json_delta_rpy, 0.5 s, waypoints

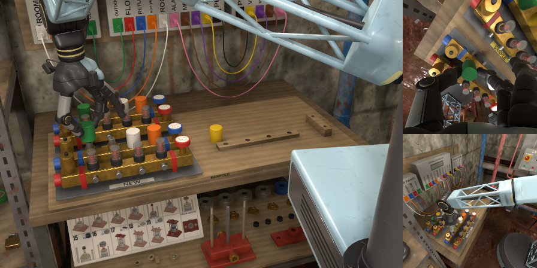R 646 604 143, 4 -3 -100, 79 -61 5, 28, tips 0 -28 175, 30 95 176, 0 23 177, -30 94 176. Camera -328 396 630, 88 -7 -48, -9 -100 -2

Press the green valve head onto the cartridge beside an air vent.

{"arm": {"position": {"x": 0.8, "y": 0.6, "z": -11.5}, "rotation": {"roll": -0.2, "pitch": 0.1, "yaw": 0.0}, "grip": 0.08, "thumb": {"thumb_x": 0.0, "thumb_y": 34.0, "thumb_z": -15.7}, "index": {"index_x": 0.0, "index_y": -0.3, "index_z": 0.2}, "middle": {"middle_x": 0.0, "middle_y": -47.3, "middle_z": -27.4}, "ring": {"ring_x": 0.0, "ring_y": -0.2, "ring_z": 0.1}}}
